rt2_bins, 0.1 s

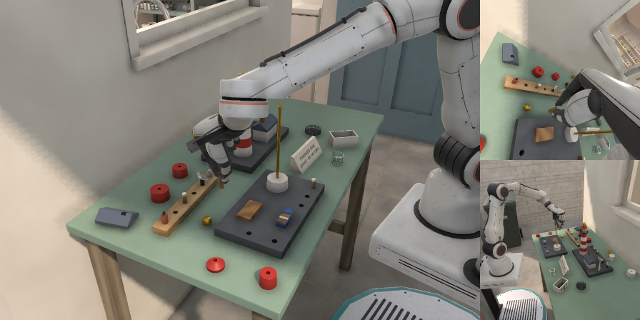R 502 362 146, 1 -21 -98, 96 -27 6, 0, tips 22 53 177, 23 81 178, 9 64 90, -14 60 80, -31 60 72. Base. Camera -68 939 666, 57 -64 -51, -76 -65 -2

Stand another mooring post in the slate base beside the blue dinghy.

0 111 118 128 128 129 114 255 128 128 128 128 128 128 128 128 128 128 128 128 128 128 128 128 128 128
